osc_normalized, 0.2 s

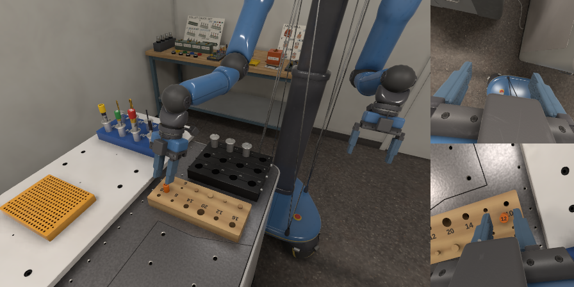R 699 -289 979, 37 -5 -93, -12 -99 0, 35. L 377 240 1013, 37 0 -93, 1 -100 0, 94. Base. Camera 1068 40 1449, -73 -33 -60, -42 91 1

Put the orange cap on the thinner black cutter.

[0.001, 0.002, -0.053, 0.000, 0.000, 0.000, 0.25, 0.000, 0.000, 0.000, 0.000, 0.000, 0.000, -1.00, 0.000, 0.000, 0.000]
